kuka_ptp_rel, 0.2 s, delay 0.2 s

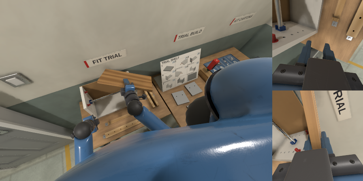R joints -34 -18 137 -44 -62 -35, 470 -116 336, 94 -10 -33, 29 -29 91, 20. L joints -17 -24 137 -7 -88 -74, 358 159 185, 42 -1 -91, -91 -1 -42, 34. Torso joints 801. Base. Camera 92 -27 891, 46 -20 -87, -40 -92 0

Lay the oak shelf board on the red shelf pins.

R: PTP_REL {A1 -1.57, A2 0.40, A3 -5.92, A4 -5.87, A5 9.12, A6 3.15}
R: GRIP(0.0)
L: PTP_REL {A1 0.91, A2 -0.61, A3 0.28, A4 0.38, A5 0.41, A6 -0.81}
